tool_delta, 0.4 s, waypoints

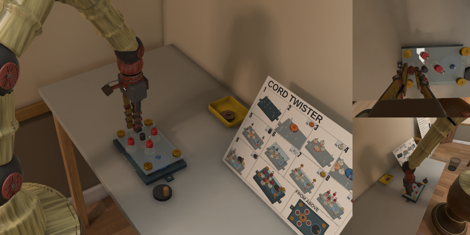R -137 958 1129, 0 100 1, 54 0 -84, 19. Base. Camera 1034, -1 64 77, 100 1 0

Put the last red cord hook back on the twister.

R499500502500500500481 B500500500
